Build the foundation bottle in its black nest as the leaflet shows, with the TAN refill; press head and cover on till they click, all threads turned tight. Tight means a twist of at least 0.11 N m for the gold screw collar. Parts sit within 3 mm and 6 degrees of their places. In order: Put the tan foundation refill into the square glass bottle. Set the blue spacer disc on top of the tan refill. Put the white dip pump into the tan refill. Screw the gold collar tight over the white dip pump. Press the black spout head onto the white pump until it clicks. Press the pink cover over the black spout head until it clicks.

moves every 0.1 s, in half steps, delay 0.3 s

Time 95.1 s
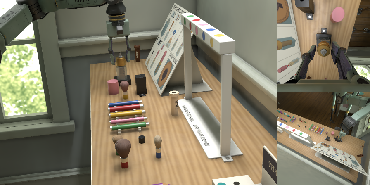C521 R475600615500600500403500475047e389548642

R498500501500388500500e497496499
R500500500500386500500
R500498500500390500500e500498500
R500498500500388500500e501504502
R500500500500388500500
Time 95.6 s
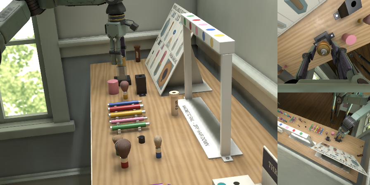C521 R475600615500600500468500405047e388543640

R500500500500388500500e500502500
R500498500500394500500e499506503
R500502500500432500500
hold
hold
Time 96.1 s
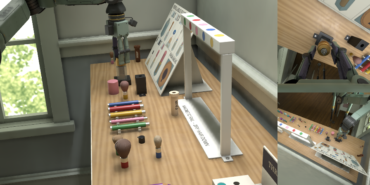C521 R474600615500600500562500422047e388542640

R500500500500500500485
hold
hold
hold
hold
